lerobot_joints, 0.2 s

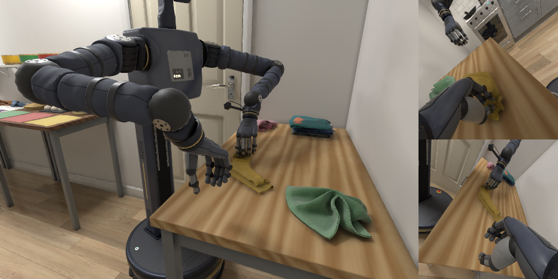R joints 68 60 -77 84 116 -74 -79, 506 -298 898, -1 0 -100, -8 100 0, 34, tips 15 22 124, 21 71 125, 4 72 125, -13 72 122, -28 74 109. L joints 72 49 -107 124 47 -35 23, 374 64 827, 1 -3 -100, -37 93 -4, 0, tips 18 -43 122, 25 -57 126, 4 -54 124, -12 -51 122, -28 -52 109. Torso joints 698. Base. Camera 839 -647 1172, -63 71 -32, 75 66 -2
{"right_j1.pos": 68.0, "right_j2.pos": 60.2, "right_j3.pos": -76.8, "right_j4.pos": 83.8, "right_j5.pos": 116.4, "right_j6.pos": -73.6, "right_j7.pos": -79.2, "right_grip.pos": 36, "right_thumb_x.pos": 15.1, "right_thumb_y.pos": 22.3, "right_thumb_z.pos": 124.2, "right_index_x.pos": 20.7, "right_index_y.pos": 71.5, "right_index_z.pos": 125.3, "right_middle_x.pos": 4.3, "right_middle_y.pos": 71.6, "right_middle_z.pos": 125.3, "right_ring_x.pos": -12.8, "right_ring_y.pos": 72.2, "right_ring_z.pos": 121.7, "right_little_x.pos": -27.8, "right_little_y.pos": 74.0, "right_little_z.pos": 109.2, "left_j1.pos": 71.9, "left_j2.pos": 48.6, "left_j3.pos": -107.2, "left_j4.pos": 124.3, "left_j5.pos": 46.7, "left_j6.pos": -35.1, "left_j7.pos": 22.9, "left_grip.pos": 0, "left_thumb_x.pos": 17.6, "left_thumb_y.pos": -42.8, "left_thumb_z.pos": 122.1, "left_index_x.pos": 24.6, "left_index_y.pos": -57.3, "left_index_z.pos": 125.6, "left_middle_x.pos": 3.9, "left_middle_y.pos": -54.4, "left_middle_z.pos": 124.2, "left_ring_x.pos": -12.5, "left_ring_y.pos": -50.7, "left_ring_z.pos": 121.6, "left_little_x.pos": -27.8, "left_little_y.pos": -52.5, "left_little_z.pos": 109.2, "t1.pos": 697.8, "forward.pos": 0.0, "left.pos": 0.0, "turn_left.pos": 0.0}

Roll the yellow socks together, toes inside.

{"right_j1.pos": 68.0, "right_j2.pos": 60.2, "right_j3.pos": -76.8, "right_j4.pos": 83.7, "right_j5.pos": 116.4, "right_j6.pos": -73.6, "right_j7.pos": -79.2, "right_grip.pos": 36, "right_thumb_x.pos": 15.2, "right_thumb_y.pos": 21.9, "right_thumb_z.pos": 124.3, "right_index_x.pos": 20.6, "right_index_y.pos": 71.4, "right_index_z.pos": 125.3, "right_middle_x.pos": 4.3, "right_middle_y.pos": 71.7, "right_middle_z.pos": 125.4, "right_ring_x.pos": -12.8, "right_ring_y.pos": 72.2, "right_ring_z.pos": 121.7, "right_little_x.pos": -27.7, "right_little_y.pos": 74.2, "right_little_z.pos": 109.2, "left_j1.pos": 75.8, "left_j2.pos": 44.7, "left_j3.pos": -107.4, "left_j4.pos": 123.8, "left_j5.pos": 52.3, "left_j6.pos": -41.8, "left_j7.pos": 23.3, "left_grip.pos": 0, "left_thumb_x.pos": 19.5, "left_thumb_y.pos": -68.7, "left_thumb_z.pos": 108.3, "left_index_x.pos": 20.0, "left_index_y.pos": -38.1, "left_index_z.pos": 117.3, "left_middle_x.pos": 4.6, "left_middle_y.pos": -48.3, "left_middle_z.pos": 120.9, "left_ring_x.pos": -12.5, "left_ring_y.pos": -50.7, "left_ring_z.pos": 121.6, "left_little_x.pos": -27.7, "left_little_y.pos": -52.9, "left_little_z.pos": 109.2, "t1.pos": 697.8, "forward.pos": 0.0, "left.pos": 0.0, "turn_left.pos": 0.0}
